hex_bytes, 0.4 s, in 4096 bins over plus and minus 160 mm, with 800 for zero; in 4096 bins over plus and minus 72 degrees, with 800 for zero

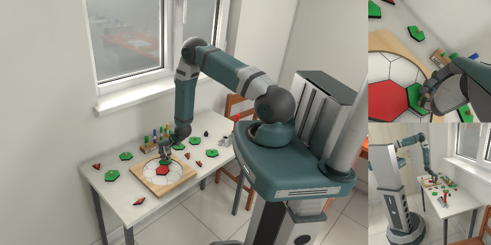R -60 819 984, 4 100 -5, -70 7 72, 5, tips 15 34 124, 24 54 126, 6 54 125. Base. Camera 859, 2 52 85, 100 -4 0

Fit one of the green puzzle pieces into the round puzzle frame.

7DE7F7823800800800FB1800800800800800800800800800800800800
